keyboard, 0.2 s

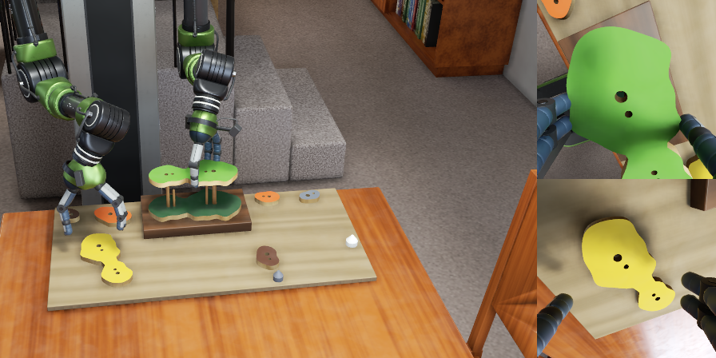R -340 1008 1377, 17 94 -31, 98 -18 1, 101, tips 0 -60 145, 12 59 146, -12 59 146. L -113 949 1530, -1 100 0, -28 0 -96, 98, tips 0 58 146, 12 -57 147, -12 -57 147. Camera 1096, 2 54 84, 100 -4 0

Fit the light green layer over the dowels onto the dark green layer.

L> d1 f2 w1 i1 j1 x15
